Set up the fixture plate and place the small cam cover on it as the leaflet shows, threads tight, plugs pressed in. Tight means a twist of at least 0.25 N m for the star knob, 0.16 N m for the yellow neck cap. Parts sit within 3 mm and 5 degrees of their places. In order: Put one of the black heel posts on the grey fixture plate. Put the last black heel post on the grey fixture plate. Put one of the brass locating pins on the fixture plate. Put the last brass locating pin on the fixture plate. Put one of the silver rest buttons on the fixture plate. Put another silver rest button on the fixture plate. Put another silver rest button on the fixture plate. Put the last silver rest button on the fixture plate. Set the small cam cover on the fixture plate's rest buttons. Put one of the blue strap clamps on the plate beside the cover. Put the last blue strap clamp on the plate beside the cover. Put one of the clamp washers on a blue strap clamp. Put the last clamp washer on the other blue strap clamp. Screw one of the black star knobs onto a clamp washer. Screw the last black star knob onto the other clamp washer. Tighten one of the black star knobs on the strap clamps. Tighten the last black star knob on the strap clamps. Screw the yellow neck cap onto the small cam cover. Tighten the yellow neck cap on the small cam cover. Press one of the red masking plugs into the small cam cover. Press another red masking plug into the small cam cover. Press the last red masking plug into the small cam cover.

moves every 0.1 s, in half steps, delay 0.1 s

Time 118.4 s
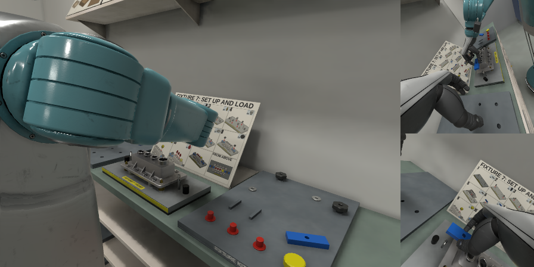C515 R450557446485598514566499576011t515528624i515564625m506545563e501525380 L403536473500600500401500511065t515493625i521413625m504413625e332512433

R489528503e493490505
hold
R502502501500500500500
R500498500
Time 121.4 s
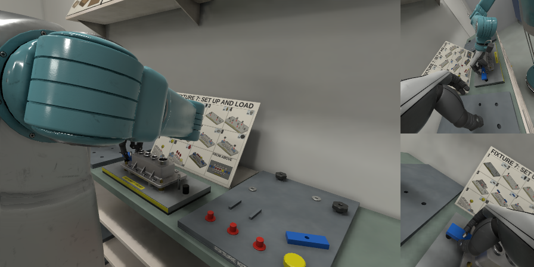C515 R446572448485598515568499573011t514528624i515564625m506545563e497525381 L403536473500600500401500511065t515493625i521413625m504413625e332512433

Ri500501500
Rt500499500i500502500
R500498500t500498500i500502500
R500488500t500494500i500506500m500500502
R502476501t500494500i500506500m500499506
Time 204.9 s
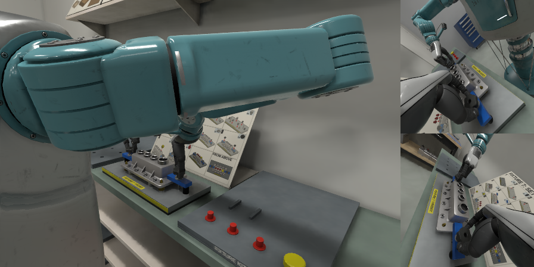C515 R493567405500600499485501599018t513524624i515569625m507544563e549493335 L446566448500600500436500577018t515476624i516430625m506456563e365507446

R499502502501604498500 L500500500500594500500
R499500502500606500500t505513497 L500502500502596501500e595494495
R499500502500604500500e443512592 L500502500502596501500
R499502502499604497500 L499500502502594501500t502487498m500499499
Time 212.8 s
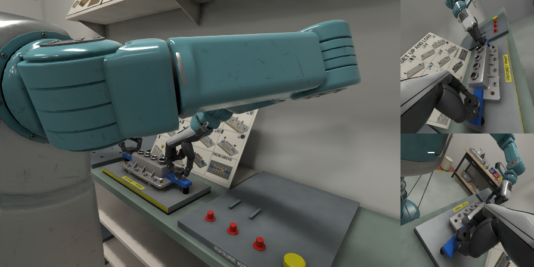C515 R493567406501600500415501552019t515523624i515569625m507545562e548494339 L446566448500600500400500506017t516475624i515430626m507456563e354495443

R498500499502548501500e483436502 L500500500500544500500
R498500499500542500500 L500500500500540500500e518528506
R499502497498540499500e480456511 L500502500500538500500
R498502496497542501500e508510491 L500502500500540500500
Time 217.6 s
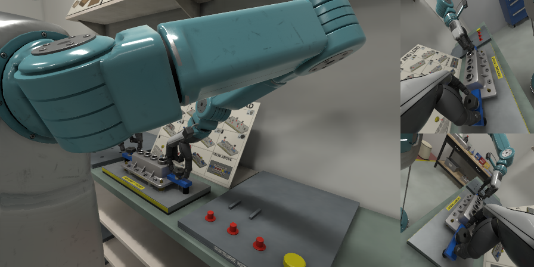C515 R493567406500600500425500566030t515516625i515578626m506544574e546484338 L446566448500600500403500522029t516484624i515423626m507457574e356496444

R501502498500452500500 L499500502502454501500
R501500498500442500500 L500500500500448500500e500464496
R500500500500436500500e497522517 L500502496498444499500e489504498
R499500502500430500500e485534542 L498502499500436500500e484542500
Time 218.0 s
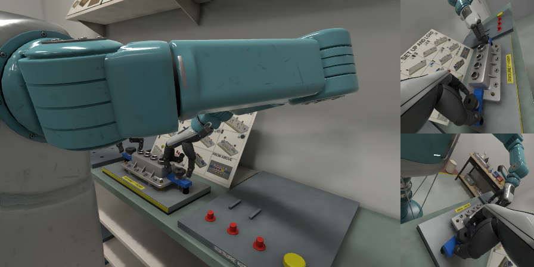C515 R493567405500600500406500535030t515516625i515578626m506544574e548496339 L446567448500600500401500489029t516484624i515423626m507457574e356489443

R498500503500424500500 L499498502500430500500e493550505
R500500500500416500500 L502496504501422498500
R500500500500406500500e456512569 L502498501501412498500
R502502501500400500500 L502500501500406500500
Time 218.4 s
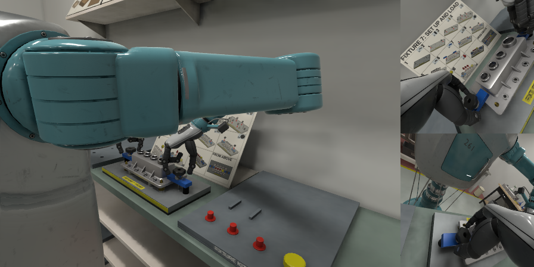C515 R493567405500600500403500476030t515516625i515578626m506544574e544503349 L445567448500600500420500439029t516484624i515423626m507457574e355497444

R502502501501398498500 L502502501500404500500
R500502500501396498500e438492568 L502502501502404501500e592506512
R500500500499396497500 L500500500501404503500e598496506
R502500501500424496500 L498500499501428503500
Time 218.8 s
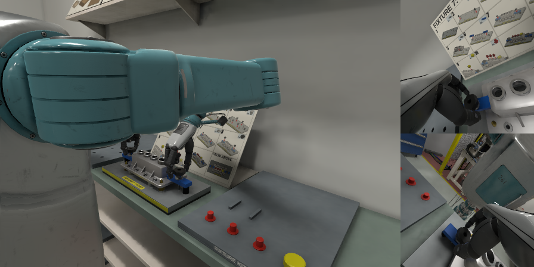C515 R493567405498600500446499416030t515516625i515578626m506544574e532504364 L446567448501600500479500402029t516484624i515423626m507457574e370500447

R502500501499466497500 L499500497
L501500498499492502500
R500500500501498498500
L500502500500500500500
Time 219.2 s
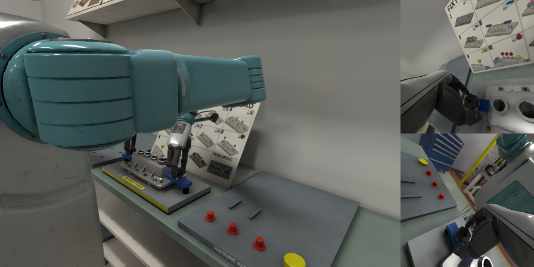C515 R493567405499600499469499405030t515516625i515578626m506544574e526503370 L446566448500600500503500400029t516484624i515423626m507457574e380500447

hold
Rt500501500i500499500 Lt500499500i500501500
Rt500506500i500495500 Lt500495500i500505500
hold
Rt500506500i500494500 Lt500495500i500506500
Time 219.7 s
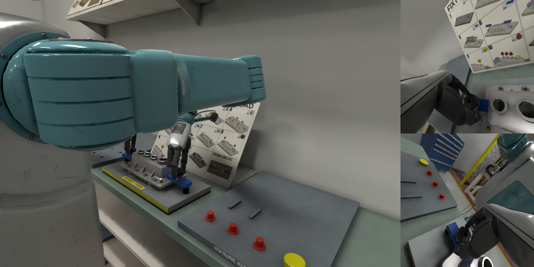C515 R493567405500600500469500405027t515518625i515576626m506544574e526503370 L446567448500600500503500400027t516483625i515424626m507457574e380500447

Rt500505500i500494500 Lt499496500i500506500
Rt500505500i500499500 Lt499496500i500501500
Rt500504499i500495499m500500499 Lt500499499i500503499
Rt501508498i501490498m500500497 Lt501494498i501508498m500500499
Rt501511497i501487497 Lt501489498i501513497m500500497
Rt501509498i501490498m500500497 Lt501487498i502514497
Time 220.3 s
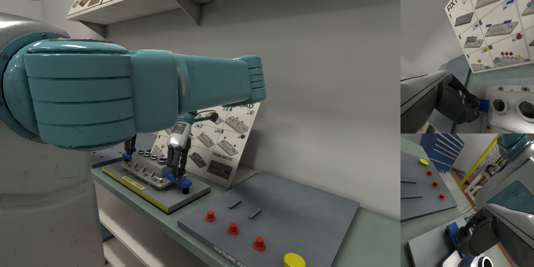C515 R493567405500600500469500405019t515523625i515572626m506544573e526503370 L446567448500600500503500400020t515478624i515429625m507457574e380500447

Rm500500497 Lm500500497
R500500500500528500500m500500497e510496490 L500498500500524500500m500500497e478488501
R500500500500568500500m500500497 L500500500500562500500m500500497
R500500500500594500500t501506499i501492499m500500497e551500451 L500500500500588500500m500500497e419488497
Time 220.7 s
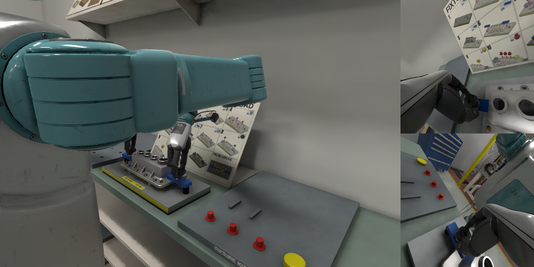C515 R493567405500600500462500408019t515524624i515571626m507544569e527502369 L446567448500600500496500400019t516477624i516430625m507456570e378499447

R500500500500602500500t501508498i501491498m500500497 L500500500500594500500
R500500500500604500500t501510498i501490498m500500497e560496433 L500500500500594500500m500500497
R500500500502604501500t501511497i501489497m500500497 L498500499500596500500e433490484
R500500500502594501500t502513497i501488497m500501498 L499500497498588499500m500500497
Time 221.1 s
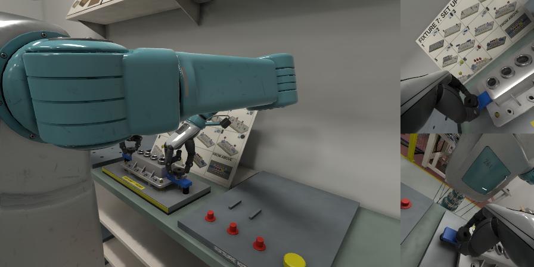C515 R493567406501600500410501457019t515523624i516571625m507544565e539502357 L446567448499600500435500424018t516477624i515430625m507456567e361497445

R500500500501582503500t502512498i501490498m500501498e536484438 L499500497498578499500e472476488
R500500500499576502500t502514497i501488497 L498500499498570499500
R498500499500570500500t501510498i500492498 L500500500498564499500m500499499
R498500499500566500500t501506499i500495499e512464463 L500500500500560500500
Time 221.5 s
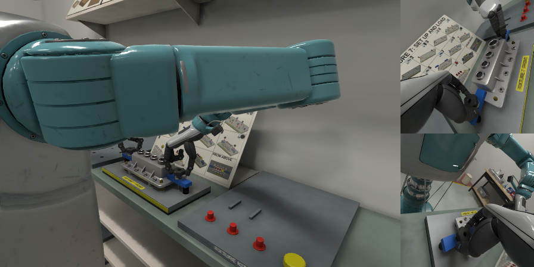C515 R493567406500600500402500520019t515523624i516570625m507545563e547498343 L446567448500600500403500475018t516476624i515429625m507456564e354493443

R498500499500566500500t501507499m500500501 L500500500500560500500e500528504
R500500500500558500500t501509498i501493499 L500500500500556500500
R498500499502548501500t502508499i501495500 L499500497498546499500
R500500500502542501500t502507499m500500501 L499500497500540500500
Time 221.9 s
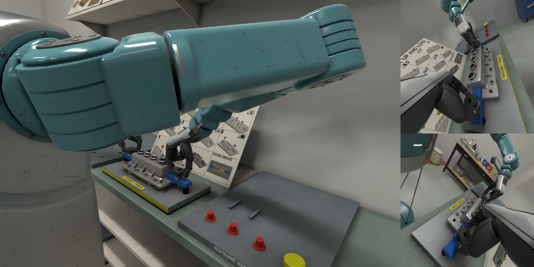C515 R493567406501600500422501562020t514522624i515570625m507545563e548489338 L446567448500600500402500517019t516476624i515430625m507455563e355497444

R498500499499540502500e477446512 L498500499500538500500
R497502498497540501500t502508499i500494499e490478506 L498500499500538500500
R497502498497548501500t503511498i501492498e517532487 L500500500500546500500
R498502499500566500500t503512498i501490498m500500499e534586478 L500500500502560501500e521510503
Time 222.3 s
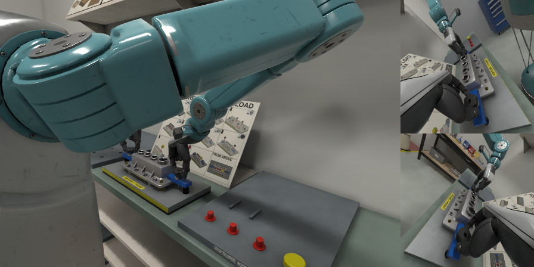C515 R493567405500600500444500583020t514522624i515570626m507545564e544479338 L446567448500600499411501545018t516476624i515430625m507455563e358502445

R501500503501580498500t504513497i502489497e529594489 L498500499500570500500
R501500503501592498500t504513497 L500500500500580500500
R501500503500600500500i502488497 L500500500500590500500
R501500503503604499500e466522575 L498502499502594501500e591506499
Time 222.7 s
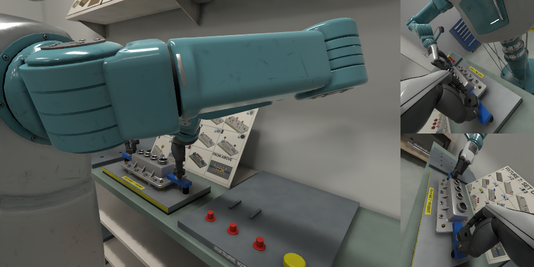C515 R493567405500600499495501600018t514524624i516570625m507545563e549495338 L446567448501600500443501582018t516476624i515430625m507455563e370505447

R501500503501604498500 L498502499502596501500
R499500502501604498500e440506592 L498500499502596501500
R499500502499606497500 L498502499501594503500
R500500500498606499500e433496577 L499502502502594501500e573492482
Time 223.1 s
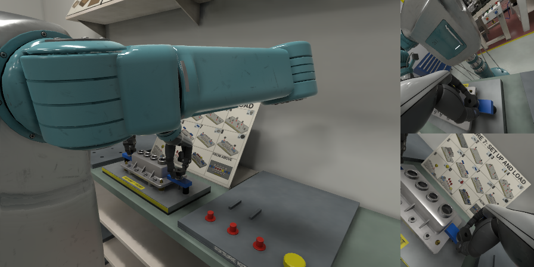C515 R493567405499600500565501576018t514524624i516570625m507545563e540498355 L446567448501600499511501599019t516477624i515431625m507455563e389507446

R500500500498604499500e426470568 L499500502502596501500
R500500500499604497500e430466557 L499500502502596501500
R499500502498600499500 L499502502502590501500e535482488
R500498500498568499500 L499500502502560501500
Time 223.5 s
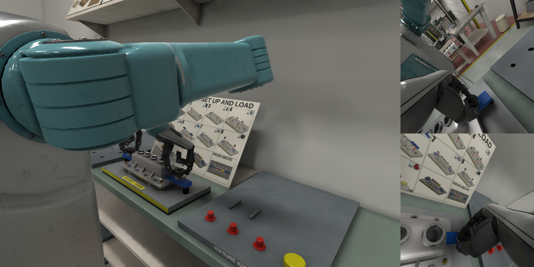C515 R493567405500600501600500509018t514524624i516570625m507545563e526494369 L446567448500600499573501569019t516477624i516431625m507455563e402505442

hold
hold
hold
hold
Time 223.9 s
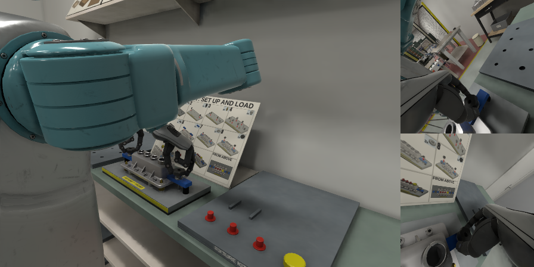C515 R493567405500600500598500479018t515524624i516570625m507545563e523496372 L446567448500600500588501547019t516477624i516431625m507455563e404503441

R499500502498502499500t502507499i500494499 L499502502500502500500t500493499i501507499
R499500502500504500500t500501500i500499500 L499500502500504500500t500499500i500501500
Rt500499500i500501500 Lt500501500i500499500
R500500500499502502500t500498500i500501500 L500502500t500501500i500499500
Rt500498500i500502500 Lt500502500i500498500
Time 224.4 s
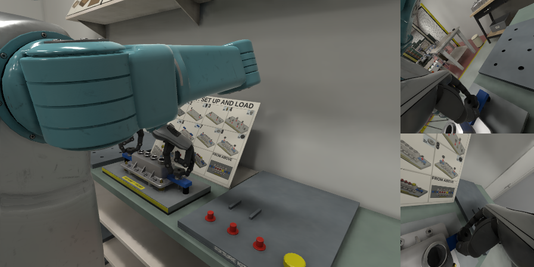C515 R493567406500600500597500478020t514523624i516572625m507545563e523496372 L446567448500600500589501546021t516478625i515429626m507455563e404503441

R500500500500492500500t500497500i500502500 L500500500500492500500t500503500i500497500
R500500500500454500500t501495500i500505500m500499504e510480490 L500500500500456500500t500506500i500495500m500501504e492500502
R500500500500412500500i500503500m500500506 L500500500500416500500t500504500m500501507
R500500500500392500500i500502500m500500506 L500500500500396500500i500497500m500501507
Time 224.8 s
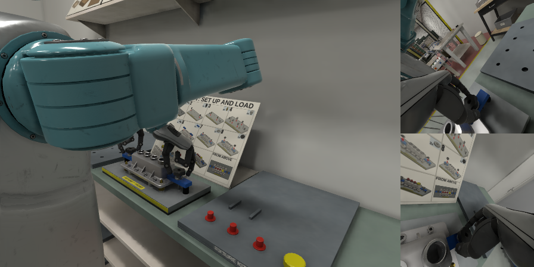C515 R493567406500600500600500491025t514519624i516575625m507545564e524494371 L446567448499600500582501557026t516482625i515426626m507456564e404503441

R499500497500390500500m500500506e551470448 L500500500500394500500m500500506e436510519
R501500498500390500500m500499505 L500500500500394500500
R500498500500388500500e561476422 L500498500501392498500m499500503e408498519
R500500500500388500500 L500500500499392497500
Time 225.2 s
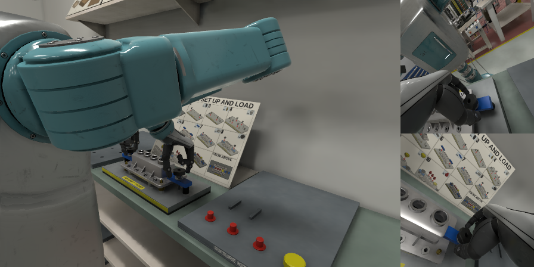C515 R493567406500600500567500574028t515517624i516577625m507544573e537487356 L446567448499600500508500600029t516484625i515423626m507457573e386505446

R498500499501388503500e555486409 L497498501499394497500m500500501e395490506
R501500498501388503500m500500501 L497500501498394499500
R503498499499396502500e516464444 L500498500498398499500
R502498501501426503500 L501498498499428497500
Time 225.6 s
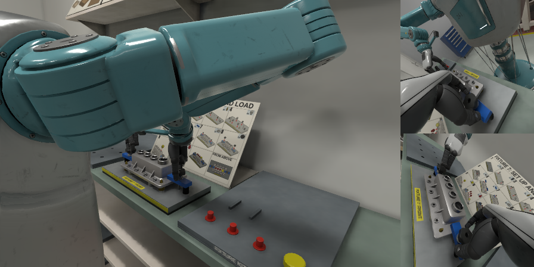C515 R493567405501600500500500600028t515517624i516577625m507543574e545485342 L446567448499600500442500581029t516484625i515423626m506457574e370504447

R501498505501458503500 L498500499499460497500
R502500504500474500500 L500500500501476498500e480486495
R502500501500478500500 L500500500501478498500
R501500498499478502500 L499500497500478500500
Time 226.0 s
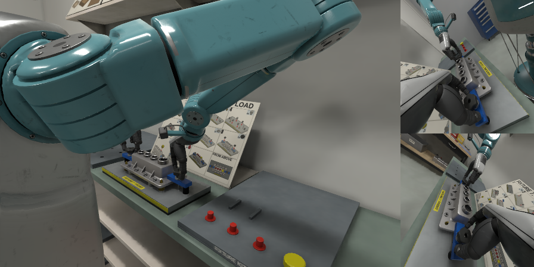C515 R493567405500600500460500592028t515517624i516577625m507543574e543478340 L446567448500600500415500553029t516484625i515423626m506457574e360501445

R500500500499478502500e470460520 L498500499500478500500
R502500501500478500500e478474515 L499500502500478500500
R502500501501478498500e494498506 L500500500500478500500
R502500501501476498500 L501502498500478500500
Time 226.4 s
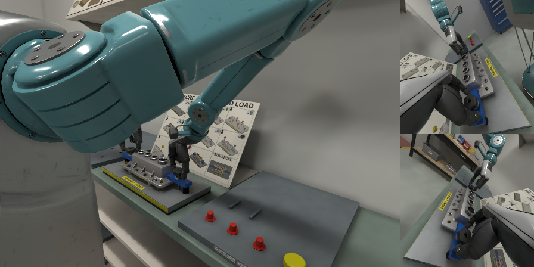C515 R493567405500600500445500584028t515517624i516577625m507543574e538471343 L445567448500600500407501537029t516484625i515423626m506457574e357499445

R499500502500468500500e541564480 L502500501502470501500e495470497
R497502501500454500500 L500500500502456501500
R501502498500446500500e544612479 L500498500500450500500e501444494
R501500498500442500500e526596492 L498500499498448499500e505458491
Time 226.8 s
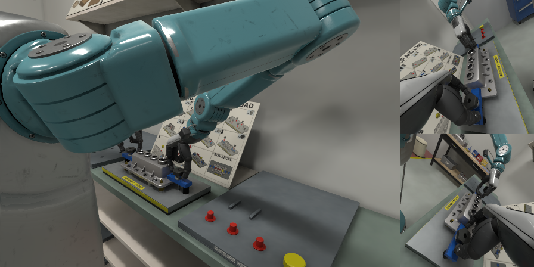C515 R493567406500600500426500568028t515517624i516577625m507543574e545483339 L446567448500600501401500514029t516484625i515423626m506457574e356493444

R503500499500440500500 L499500497500444500500e494496499
R500500500500438500500 L501500498500440500500
R499500502500438500500 L501500503500438500500
R500500500500432500500 L501498503500434500500
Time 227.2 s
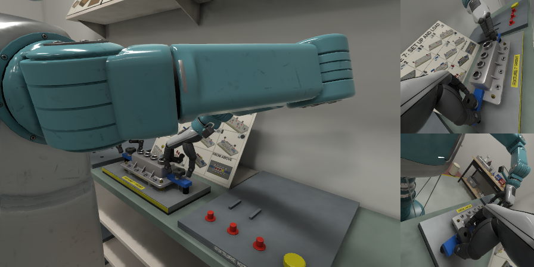C515 R493567405500600500405500530028t515517624i516577625m507543574e548499341 L445567448500600500404500474029t516484625i515423626m506457574e355490443

R500500500500414500500e465522565 L502500501500418500500
R500500500500398500500 L502500501501400498500
R499500502500390500500e439510585 L502500501501392498500
R500502500501388498500e435500580 L502500501500392500500
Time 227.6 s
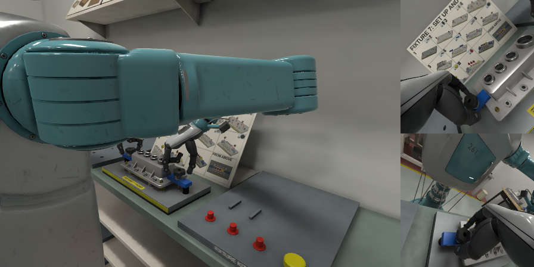C515 R493567405499600500409499459028t515517624i516577625m507543574e538504358 L446567448500600500443500418029t516484625i515423626m506457574e366494446

R500502500501388498500e431486571 L500500500502392501500
R502500501499398497500 L499500497502402501500
R502498501500438496500 L499500497501442503500
L500502500499480502500
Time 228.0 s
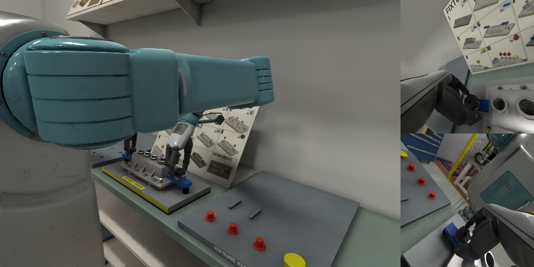C515 R493567405498600500457499410028t515517624i516577625m507543574e528503368 L446567448501600501507501400029t516484625i515423626m506457574e382496446

R502500501501496498500
hold
hold
Rt500503500i499497500 Lt500496500i500504500
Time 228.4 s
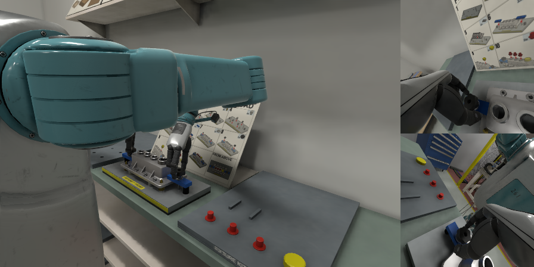C515 R493567406499600500466500406028t515517624i516577625m507543574e527503369 L446567448500600500516500401029t516484625i515423626m506457574e384497446

Rt500505500i499495500 Lt500494500i500505500
Ri500495500 Li500505500
Rt500504500i500494500 Lt500495500i500505500
Rt500503500i500499500 Lt500495500i500505500
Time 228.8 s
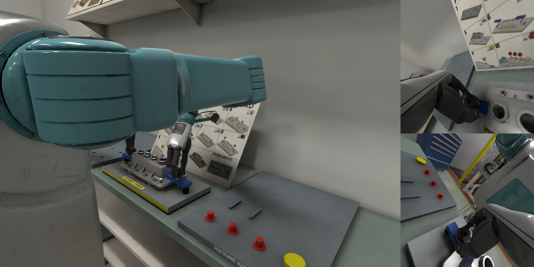C515 R493567405500600500466500406022t515521624i515573626m507543574e527503369 L446567448500600500516500401021t516479625i515428626m506457574e384497446

Rt500503500 Lt500495500i500506500
Rt500505499i501492498m500500499 Lt500494498i501507498
Rt501515496i502480495m500500497 Lt501483495i502517495m500500497
Rt502525493i504471491 Lt502473491i504526491
Rt503526492i505470490m500500497 Lt502472491i504527490m500500497
R502500501500510500500t503527492m500500497 L500500500500510500500t502472491i504528490m500500497
R503500499501550498500m500500497e526498478 L500500500500548500500m500500497
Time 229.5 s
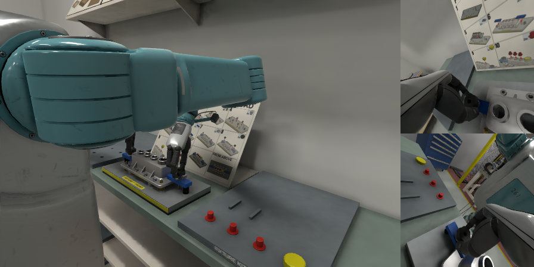C515 R493567405499600500466500406017t515524624i515570625m507544571e527503369 L446567448500600500516500401016t516475624i516431625m507457571e384497446

R503502499501590498500m500500497 L500500500500586500500m500500497
R503502499500610500500t505527491m500500497e564498437 L500500500500604500500m500500497e404486495
R503502499499614502500 L501500498500608500500
R503502499499614502500t507527491m500500497e562486416 L501500498500608500500m500500497
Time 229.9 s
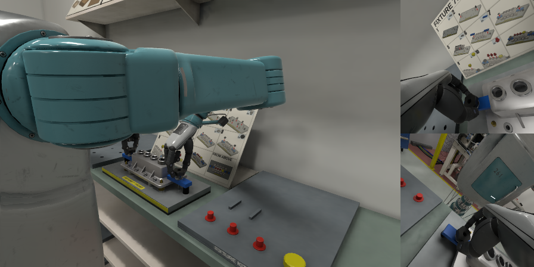C515 R493567406501600501422501438017t512524624i518569625m507544567e535503361 L446567448500600500464500407016t515476624i517432625m507457567e370495446

R501500498499608502500 L499500497498602499500
R502500497499590502500 L499500497498586499500e461472487
R500500496499574502500t508527491m500501498 L498500499498570499500t504472491m500499498
R498500496500566500500 L498500499497560501500
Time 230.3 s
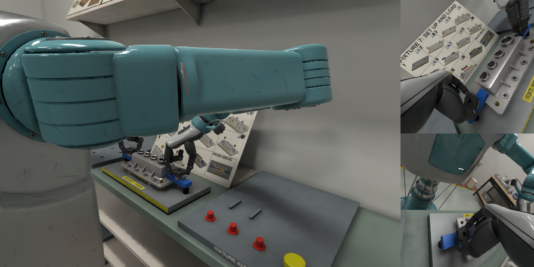C515 R493567406501600500400501509017t513524624i517569625m507544565e546499345 L446567448500600501411500455016t515475624i517431625m507457564e356492443

R498502496500562500500e512468468 L498500499498556499500
R499502495499558502500 L500500500500554500500e498520503
R499502495499556502500 L500500500500554500500e493552508
R498502496500556500500 L499500497500554500500e498560508
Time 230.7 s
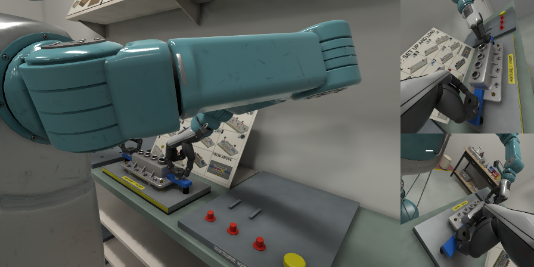C515 R494567406501600500415501553018t514524624i517568625m507545563e548493338 L446567448500600500400500496017t515475624i517431625m507456563e356490443

R496502495500554500500t508528491i502474491e474426508 L499500497500552500500e503558506
R494502494499548502500e482452508 L498500499500548500500e510550506
R494502494499544502500e503504495 L499500497500544500500t504472491m500499500
R494502494499544502500e521542484 L499500497500542500500e522530506
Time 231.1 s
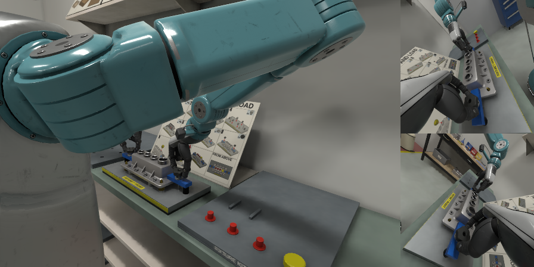C515 R494567406501600500441500581018t514523624i516568625m507545563e545480338 L446567448500600500406500534017t516475624i517431625m507456563e356502444

R493502496499544502500e523560483 L498500499500542500500e511520502
R493502496500554500500t510528491e517572494 L498500499500552500500
R493502496500580500500e508572514 L498502499502576501500
R494502499502604501500e488554549 L498502499502598501500
